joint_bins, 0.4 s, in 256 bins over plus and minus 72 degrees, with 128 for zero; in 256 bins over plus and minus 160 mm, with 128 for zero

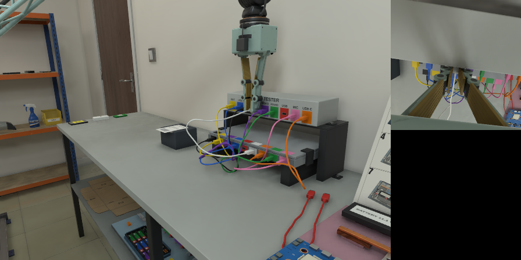R joints 19 47 64 0 71 -19, 928 -316 198, -3 0 -100, 0 -100 0, 15. Torso joints 22. Camera 268 -917 343, 56 79 -25, 81 -59 -4

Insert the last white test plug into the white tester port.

128 126 132 128 126 128 0 128
